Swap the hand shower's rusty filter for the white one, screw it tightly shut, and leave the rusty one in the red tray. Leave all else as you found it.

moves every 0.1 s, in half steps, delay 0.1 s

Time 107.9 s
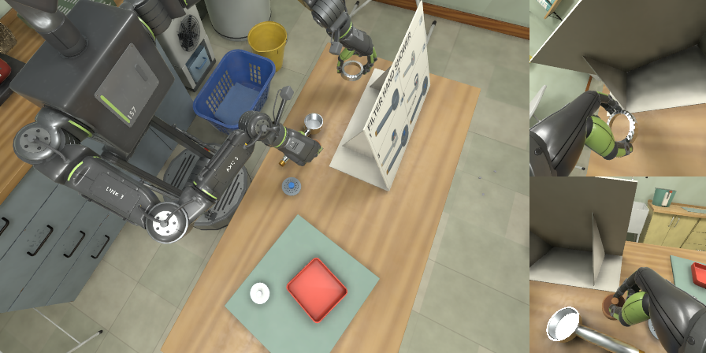C570 R521677337532586539577500437003t515533624i516559625m507544567r490541559l479540554e435644279 L556673404500600500400500503061t516493624i524417625m506416625r490457556l478459551e478615459

R484496384500520500500e458498441
R484496384500522500500e458496447
R484496384500522500500e457494451
R482496381500520500500e457494455
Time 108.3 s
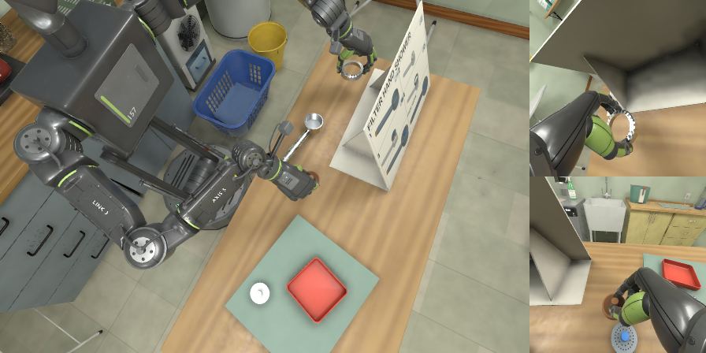C570 R518677311538586533566500425003t515533624i516559625m507544567r490541559l479540554e425644266 L556673404500600500400500503061t516493624i524417625m506416625r490457556l478459551e478615460

R482496381498520499500e458494460
R484496382498522499500e459494464
R484496384500522500500e461496469 Lt502461492
R484496384500520500500e463494472
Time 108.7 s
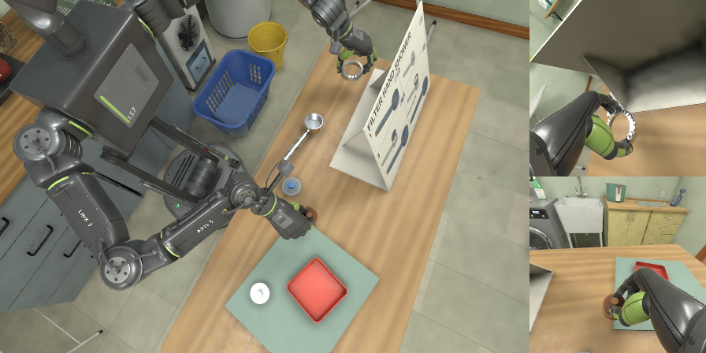C570 R516676288542587527555500416003t515533624i516559625m507544567r490541559l479540554e415642256 L556673404500600500400500503061t516493624i524417625m506416625r490457556l478459551e478615460

R483496386500520500500e466490475
R484496382500522500500e467488477
R484496382500522500500
R484496390500520500500
